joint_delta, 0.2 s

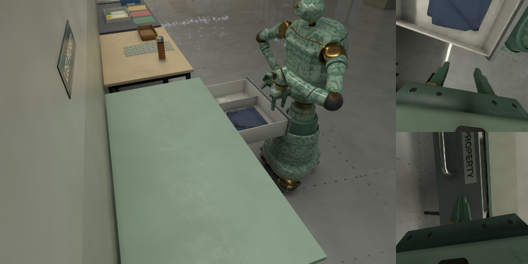R joints 30 68 -123 115 -68 -85 66, 211 -256 754, 83 44 -33, 30 15 94, 0. L joints 64 55 -63 132 118 -125 32, 367 226 912, 0 1 -100, -99 -14 0, 58. Torso joints 300. Base. Camera 1152 1365 1791, -20 -76 -63, -96 28 -3

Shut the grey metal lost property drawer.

R501501500503503503496500 L500500499500500500500500 B500500500
